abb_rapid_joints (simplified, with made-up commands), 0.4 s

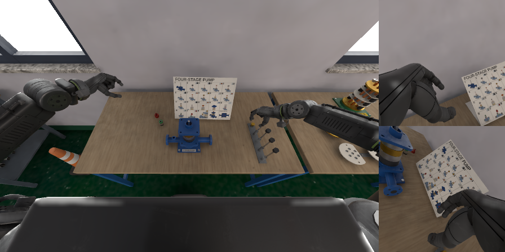R joints 63 75 -87 97 96 -34 -22, 491 -344 1056, -3 4 -100, 81 58 -1, 38, tips 13 14 105, 20 65 106, 6 64 105, -9 34 56, -18 33 50. L joints 9 74 -8 120 69 -36 40, 517 279 1244, 30 -50 -81, -94 0 -34, 24, tips 13 -14 104, 13 -64 105, 6 -37 63, -8 -34 56, -18 -33 50. Torso joints 933. Base. Head 0 57. Camera 123 0 1589, 54 0 -84, 0 -100 0
T_ROB_R: MoveAbsJ [63.0,75.1,-86.8,97.2,96.4,-33.6,-21.9], v10, fine, tool0;
T_ROB_R: g_MoveTo 38.1;
T_ROB_R: Set_thumb [12.7,14.0,104.6];
T_ROB_R: Set_index [19.6,65.0,105.7];
T_ROB_R: Set_middle [5.6,64.4,105.0];
T_ROB_R: Set_ring [-8.7,33.7,55.6];
T_ROB_R: Set_little [-18.0,32.9,50.1];
T_ROB_L: MoveAbsJ [8.8,74.1,-7.8,120.2,69.3,-35.5,40.2], v10, fine, tool0;
T_ROB_L: g_MoveTo 24.0;
T_ROB_L: Set_thumb [13.0,-14.2,104.1];
T_ROB_L: Set_index [12.8,-64.5,105.4];
T_ROB_L: Set_middle [5.6,-37.0,62.5];
T_ROB_L: Set_ring [-8.1,-34.1,55.5];
T_ROB_L: Set_little [-18.2,-32.9,49.7];
Set_torso [932.6];
Set_base [0.0,0.0,0.0];
Set_head [0.0,57.2];

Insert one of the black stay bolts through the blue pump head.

T_ROB_R: MoveAbsJ [57.6,77.3,-84.2,87.5,109.0,-31.5,-38.4], v200, fine, tool0;
T_ROB_R: g_MoveTo 38.4;
T_ROB_R: Set_thumb [12.8,13.8,104.6];
T_ROB_R: Set_index [19.5,65.0,105.7];
T_ROB_R: Set_middle [5.5,65.1,104.7];
T_ROB_R: Set_ring [-8.8,33.8,55.5];
T_ROB_R: Set_little [-17.4,33.0,50.2];
T_ROB_L: MoveAbsJ [8.9,74.1,-7.8,120.2,69.3,-35.6,40.2], v10, fine, tool0;
T_ROB_L: Set_thumb [13.1,-14.1,104.1];
T_ROB_L: Set_index [12.8,-64.0,105.4];
T_ROB_L: Set_middle [5.7,-37.0,62.6];
T_ROB_L: Set_ring [-8.1,-33.8,54.8];
T_ROB_L: Set_little [-18.1,-32.9,49.7];
Set_base [0.1,-0.1,0.0];
